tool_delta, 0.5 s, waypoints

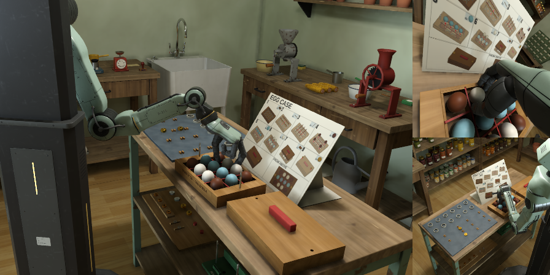R 100 611 1322, 0 100 0, 96 0 -27, 47, tips 19 24 149, 31 92 150, 8 88 150, -14 48 75. Base. Camera 674, 1 37 93, 100 -4 0

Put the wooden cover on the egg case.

R500500420500500500499t500500500i500497500m500500500r500500504 B500500500
